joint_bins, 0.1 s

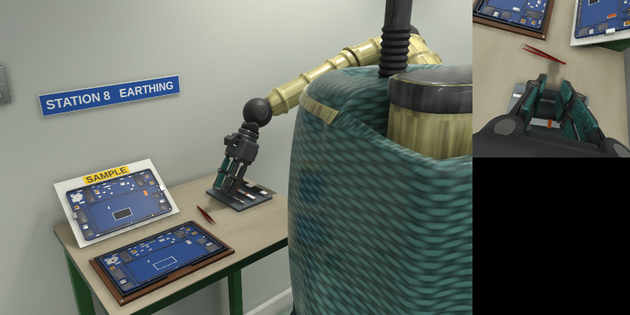R joints 111 26 67 121 111 39 -21, 533 149 857, -12 50 -86, 97 24 0, 28. Torso joints 519. Camera -479 442 1337, 89 -29 -35, -32 -95 -4

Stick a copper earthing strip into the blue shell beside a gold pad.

132 129 123 132 117 117 147 63 128
